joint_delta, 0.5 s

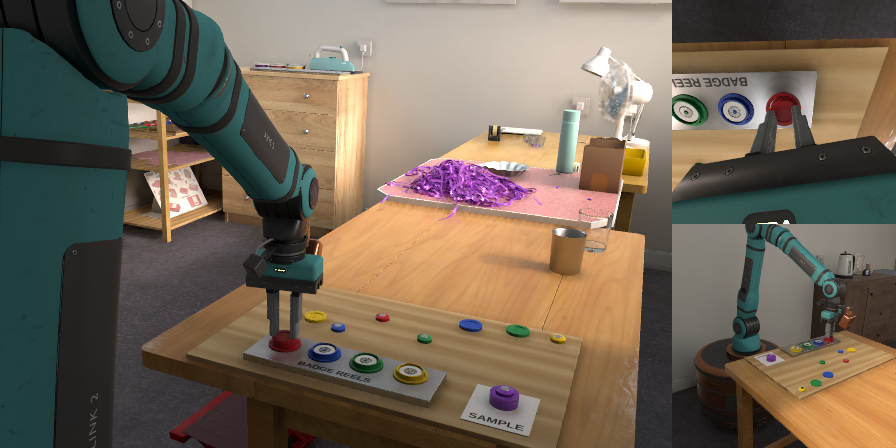R joints 1 7 115 0 58 -1, 668 -12 50, 0 0 -100, 0 100 0, 22. Camera -244 -292 508, 94 21 -29, 22 -97 3

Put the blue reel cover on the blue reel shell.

R543518451500529457500
